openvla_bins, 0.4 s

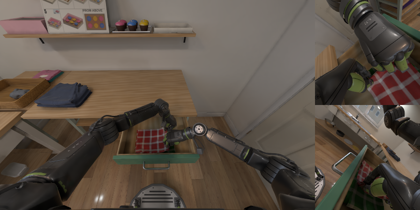R 65 246 641, -29 66 69, -96 -19 -22, 0, tips 12 39 125, 21 51 126, 5 54 126, -13 47 121, -27 49 109. L 63 166 717, -30 67 68, -96 -20 -22, 0, tips 19 -39 124, 22 -54 126, 5 -49 126, -12 -47 121, -27 -49 109. Base. Head 0 46. Camera 1431, 0 -70 -72

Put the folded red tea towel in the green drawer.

132 133 132 128 127 129 0 128 128 128 128 128 128 128 128 128 128 128 128 128 128 128 133 132 133 128 128 128 0 128 128 128 128 128 128 128 128 128 128 128 128 128 128 128 128 128 128 128 128
